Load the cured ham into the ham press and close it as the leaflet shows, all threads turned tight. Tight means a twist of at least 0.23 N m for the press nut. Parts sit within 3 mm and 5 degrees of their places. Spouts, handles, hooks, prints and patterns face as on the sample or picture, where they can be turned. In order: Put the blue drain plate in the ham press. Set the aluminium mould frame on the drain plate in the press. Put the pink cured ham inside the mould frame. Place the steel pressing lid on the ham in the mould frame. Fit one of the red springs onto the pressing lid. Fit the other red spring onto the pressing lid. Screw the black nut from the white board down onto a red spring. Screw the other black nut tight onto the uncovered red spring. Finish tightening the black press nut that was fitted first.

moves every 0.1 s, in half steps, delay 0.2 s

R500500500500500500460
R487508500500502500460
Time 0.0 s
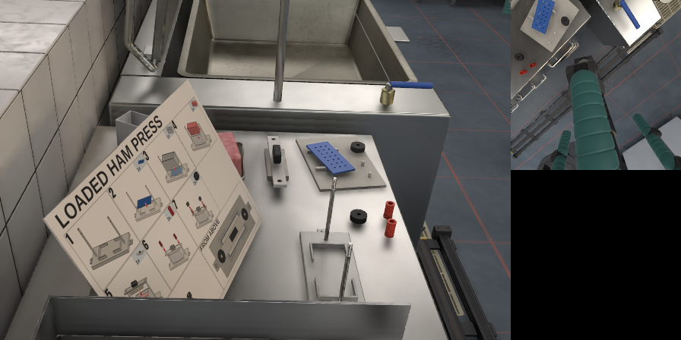C532 R620580536501600500498500600128e644507482

R468520501500504500460
R443536502502510501500
R422552504503514503500
R410562502503516503500
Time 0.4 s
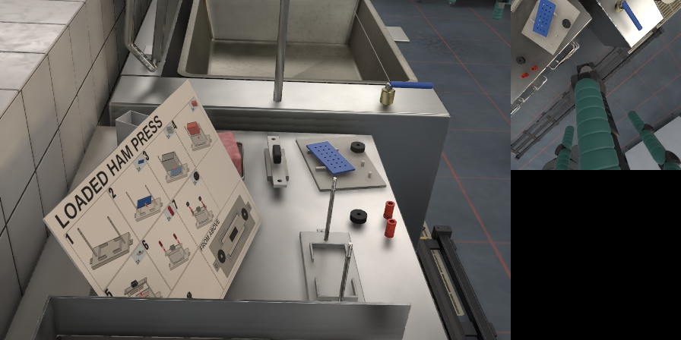C532 R616583536501600500501500600109e642507483

R408564501503516503500
R405564503505518506500
R407564503505522506500
R407564503507524506500
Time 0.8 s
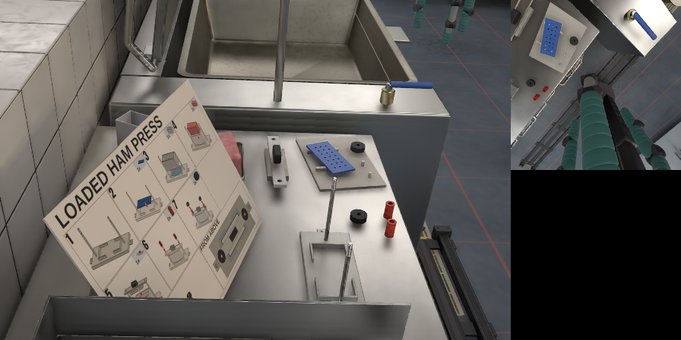C532 R597596537500600502513498599087e632509488

R405564503507528506500
R405564503507532506500
R407564505508534509500
R407564505508534509500
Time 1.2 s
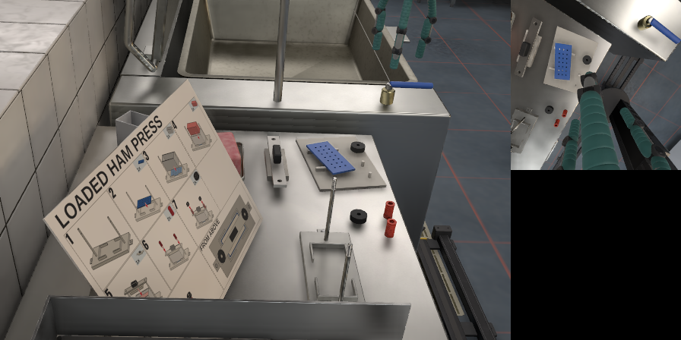C532 R577610538498600505532496595087e618515493

R407562503508534509500
R419554505507528506500
R438542504505520506500
R461526503503510505500
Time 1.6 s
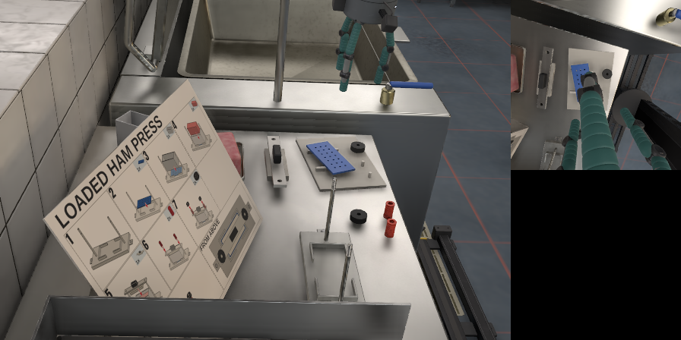C532 R557624539497599511555493583087e603526496

R485508502503504503500
hold
R500498500
hold
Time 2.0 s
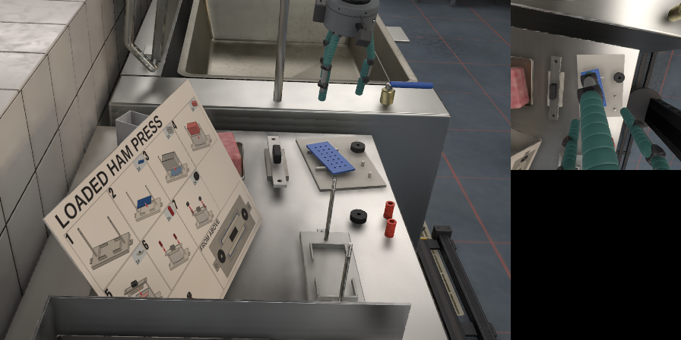C532 R550629539496599513561492579087e596533497

R500506500
R500518500e501520498
R500536500e502538499
R500548500e502548501
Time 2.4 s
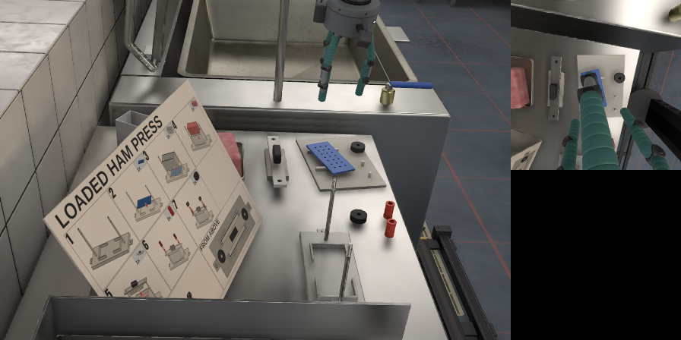C532 R550630539496599513561492579087e596532497

R499552502e500548500
R499552502e498548501
R500546500e500544500
R500534500e502538499
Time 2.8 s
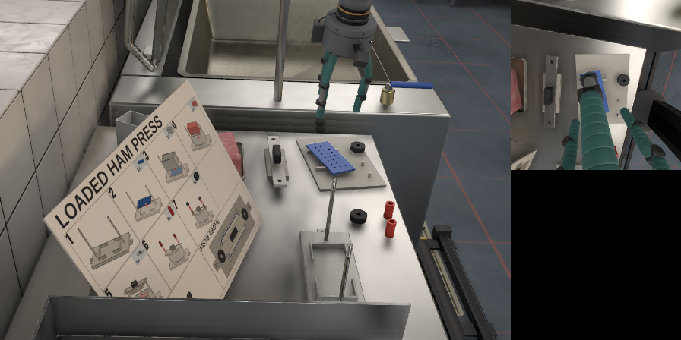C532 R550640539496599513561492579087e596542496

R500516500e504522499
Re502508499
hold
hold
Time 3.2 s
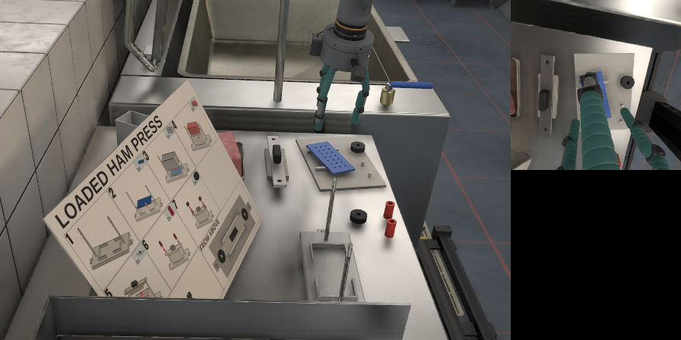C532 R550646539495599514561492579087e597550496

hold
R500522500
R500544500
R500568500
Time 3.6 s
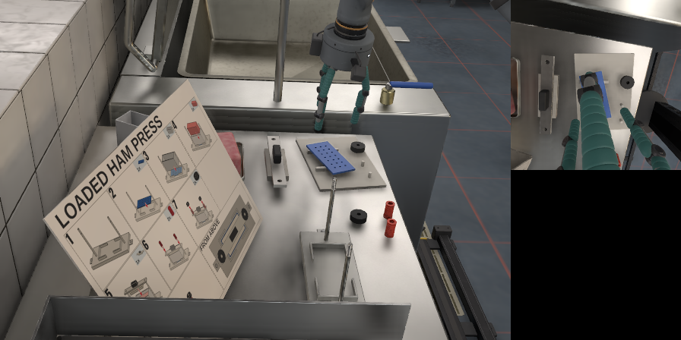C532 R550646539495599514561492579087e597550496

R500582500499500502500
R500574500
R500552500
R500526500
